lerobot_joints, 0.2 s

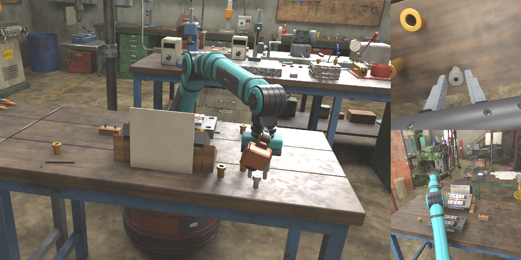R joints -39 32 60 0 87 28, 765 579 47, 0 0 -100, -20 98 0, 32. Base. Camera 1677 691 524, -88 -30 -36, -34 94 5
{"j1.pos": -39.4, "j2.pos": 32.5, "j3.pos": 60.3, "j4.pos": 0.1, "j5.pos": 86.9, "j6.pos": 27.8, "grip.pos": 29, "forward.pos": 0.0, "left.pos": 0.0, "turn_left.pos": 0.0}

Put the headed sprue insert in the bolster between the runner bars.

{"j1.pos": -39.4, "j2.pos": 32.6, "j3.pos": 60.1, "j4.pos": 0.1, "j5.pos": 87.1, "j6.pos": 28.2, "grip.pos": 0, "forward.pos": -0.1, "left.pos": -0.2, "turn_left.pos": 0.0}
